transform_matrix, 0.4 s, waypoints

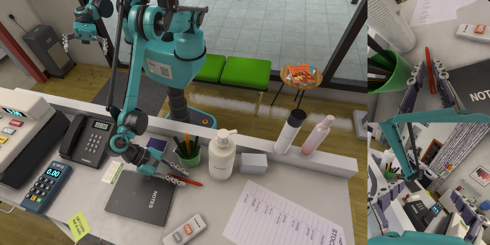R 464 7 322, 65 76 -7, 72 -58 39, 116. L 615 492 27, -23 73 -64, 97 24 -8, 23. Camera 819 722 743, -46 -39 -79, -54 84 -10
right matrix: -0.251 0.721 0.646 0.464 0.301 -0.576 0.760 0.007 0.920 0.386 -0.072 0.322; gripper: 0.116
left matrix: -0.092 0.968 -0.235 0.615 0.638 0.239 0.732 0.492 0.764 -0.082 -0.639 0.027; gripper: 0.023

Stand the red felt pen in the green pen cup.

right matrix: -0.252 0.720 0.646 0.464 0.301 -0.577 0.760 0.007 0.920 0.386 -0.071 0.322
left matrix: -0.097 0.968 -0.231 0.615 0.635 0.239 0.735 0.493 0.767 -0.075 -0.638 0.024; gripper: 0.009
